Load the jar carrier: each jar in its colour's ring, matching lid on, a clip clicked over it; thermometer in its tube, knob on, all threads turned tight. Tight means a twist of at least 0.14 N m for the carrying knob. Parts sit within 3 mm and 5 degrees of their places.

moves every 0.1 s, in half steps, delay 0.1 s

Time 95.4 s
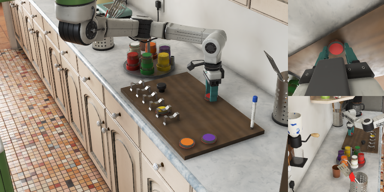C529 R563719650500600500512500401054e493657693

R450458551500516500500e447474545
R434462566499522502500e427472553
R428468574499524502500e420476550
R426472573500526500500
R426474573502528501500
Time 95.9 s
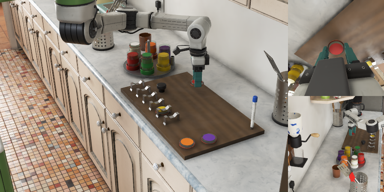C529 R549710666501600500495500400054e478651704

R426474573502528501500
R428474574499528502500e410476529
R428476574499528502500e408476524
R428476574500530500500e409476518
R428476574502530501500
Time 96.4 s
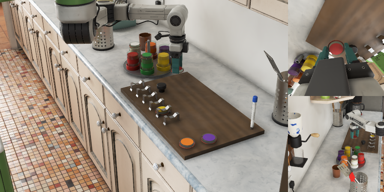C529 R529703685501600500469500405054e454646713

R426474573502530501500
R426474573500530500500
R428476574500530500500e415492496
R428476574500530500500e422502491
R428476574501530503500e427500489
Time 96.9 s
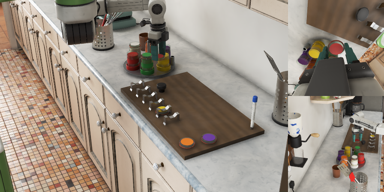C529 R510697705501600500444500417054e430642715

R426476573502528501500e433488487
R426478573502528501500
R426484575500528500500e435482484
R428496574500526500500e445478484
R438512563500522500500e456490485
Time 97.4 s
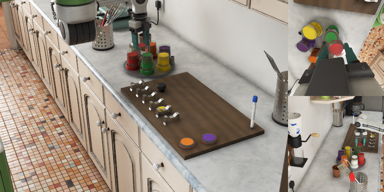C529 R491692726501600500425500434054e411639711

R455528547500518500500e472504489
R473534527500512500500
R488524512502506501500
R496512503
R500504500
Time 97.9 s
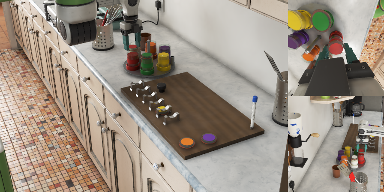C529 R482698735500600500417500444054e403640708

hold
hold
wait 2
R500512500
R500524500
R500524500
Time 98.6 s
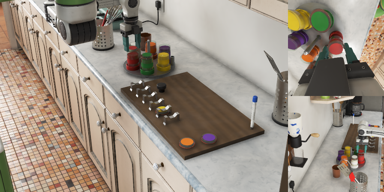C529 R482700735500600500417500444054e404640708

R500514500
R500506500
hold
hold
R500502500500500500515
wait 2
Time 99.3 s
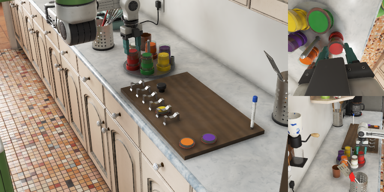C529 R482703735500600500417500444054e404643708

hold
hold
hold
R503488495
R504468487
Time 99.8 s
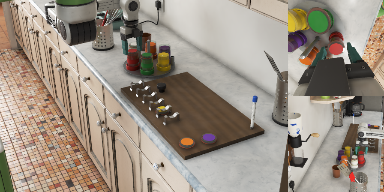C529 R482703735500600500417500444069e404643708

R515460465500498500500
R529468432500494500500e508482506
R540484408500492500500
R545496399500492500500
R545504399500492500500
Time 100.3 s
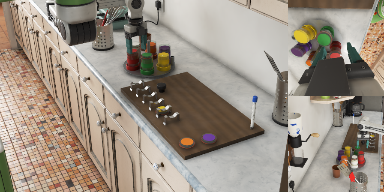C529 R489696719500600500420500440069e406640709

R544510401500492500500
R544512401498492499500e549514513
R545512399498492499500e560512514
R545512399500490500500e572516513
R545512399500490500500e580520510
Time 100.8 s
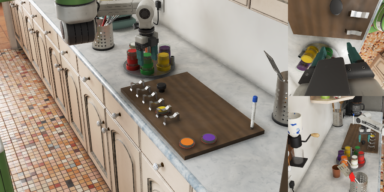C529 R500699692500600501425501434069e418643713

R544512401498490499500e583518507
R542512400498490499500
R542512400500490500500
R544510401500490500500
R544510401498490499500
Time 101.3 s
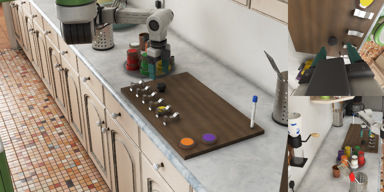C529 R512702665500600501431501427069e442649714

R545512399498490499500
R544512401500490500500e612518468
R544512401500490500500e611516459
R544512401500490500500e606520452
R543512399498490499500e601522443
